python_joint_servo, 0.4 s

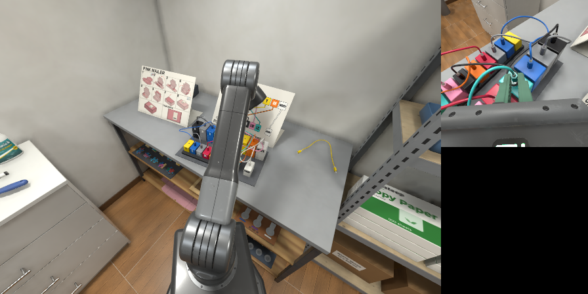R joints 21 60 49 43 101 -125, 625 -105 123, -15 78 -61, 98 20 1, 11. Torso joints 427. Base. Head -7 44. Camera -86 -11 672, 71 -8 -70, -12 -99 0
arm.servo_j([0.364, 1.045, 0.854, 0.757, 1.771, -2.190])
arm.gripper.move(0.011)
torso.move(0.427)
base.move(0.000, 0.000, 0.000)
head.move(-0.120, 0.774)

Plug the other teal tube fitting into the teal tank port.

arm.servo_j([0.351, 1.040, 0.878, 0.716, 1.718, -2.201])
arm.gripper.move(0.000)
